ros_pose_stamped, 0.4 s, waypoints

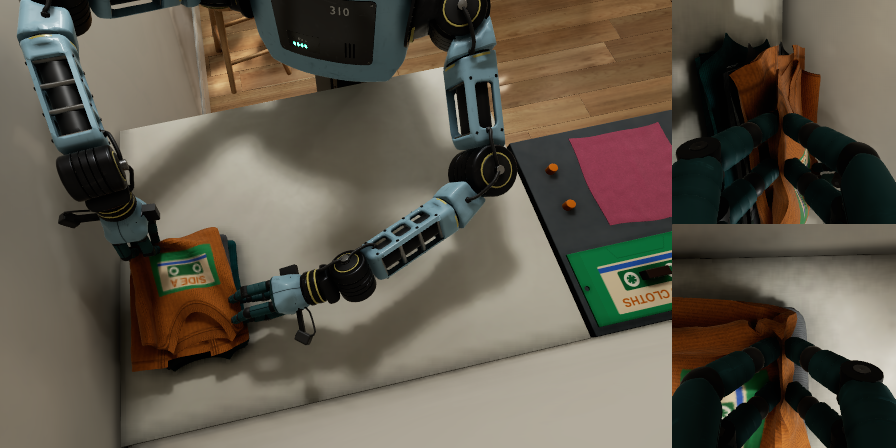R 582 -228 94, 21 -10 -97, -86 -49 -13, 0, tips 19 -9 132, 19 7 133, -19 7 133, -19 -8 133. L 642 -13 75, 46 -85 -26, 13 -22 97, 0, tips 19 5 132, 19 -11 133, -19 -10 132, -19 6 133. Base. Camera 675 207 754, -33 -13 -93, -28 96 -4
right_pose: {position: {x: 0.5820, y: -0.2285, z: 0.0944}, orientation: {x: -0.855, y: 0.506, z: -0.117, w: 0.010}}
right_gripper: {position: 0.0000}
right_thumb: {thumb_x: 0.0186, thumb_y: -0.0087, thumb_z: 0.1320}
right_index: {index_x: 0.0186, index_y: 0.0070, index_z: 0.1328}
right_middle: {middle_x: -0.0186, middle_y: 0.0066, middle_z: 0.1331}
right_ring: {ring_x: -0.0186, ring_y: -0.0083, ring_z: 0.1334}
left_pose: {position: {x: 0.6421, y: -0.0134, z: 0.0750}, orientation: {x: 0.768, y: 0.198, z: 0.149, w: 0.590}}
left_gripper: {position: 0.0000}
left_thumb: {thumb_x: 0.0188, thumb_y: 0.0053, thumb_z: 0.1322}
left_index: {index_x: 0.0186, index_y: -0.0107, index_z: 0.1326}
left_middle: {middle_x: -0.0186, middle_y: -0.0103, middle_z: 0.1323}
left_ring: {ring_x: -0.0186, ring_y: 0.0063, ring_z: 0.1328}
base: {forward: 0.0000, left: 0.0000, turn_left: 0.000}

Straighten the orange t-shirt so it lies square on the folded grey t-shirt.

right_pose: {position: {x: 0.5774, y: -0.2300, z: 0.0842}, orientation: {x: -0.848, y: 0.515, z: -0.124, w: 0.022}}
right_thumb: {thumb_x: 0.0187, thumb_y: 0.0240, thumb_z: 0.1101}
right_index: {index_x: 0.0186, index_y: -0.0386, index_z: 0.0930}
right_middle: {middle_x: -0.0186, middle_y: -0.0391, middle_z: 0.0932}
right_ring: {ring_x: -0.0186, ring_y: 0.0384, ring_z: 0.0925}
left_pose: {position: {x: 0.6395, y: -0.0135, z: 0.0754}, orientation: {x: 0.766, y: 0.201, z: 0.150, w: 0.592}}
left_thumb: {thumb_x: 0.0187, thumb_y: -0.0273, thumb_z: 0.1084}
left_index: {index_x: 0.0186, index_y: 0.0347, index_z: 0.0948}
left_middle: {middle_x: -0.0186, middle_y: 0.0331, middle_z: 0.0958}
left_ring: {ring_x: -0.0186, ring_y: -0.0371, ring_z: 0.0932}
base: {forward: 0.0001, left: 0.0001, turn_left: -0.001}
